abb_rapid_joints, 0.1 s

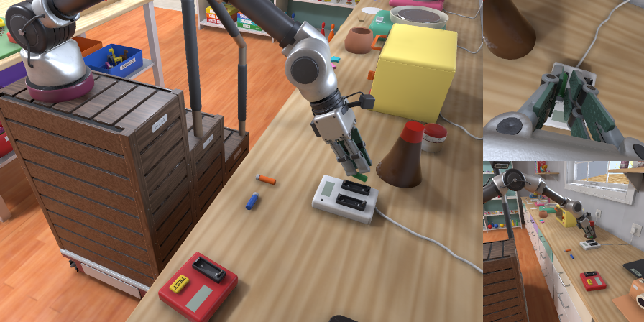R joints -94 58 64 -6 25 9, 273 785 876, 0 55 -84, 100 0 0, 12. Camera 960 822 1398, -71 -32 -63, -42 91 0
MoveAbsJ [-94.4,58.0,63.8,-6.0,25.0,9.1], vmax, fine, tool0;
g_MoveTo 12.4;

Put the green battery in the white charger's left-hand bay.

MoveAbsJ [-94.3,59.4,63.8,-6.4,23.2,10.0], vmax, fine, tool0;
g_MoveTo 0.0;
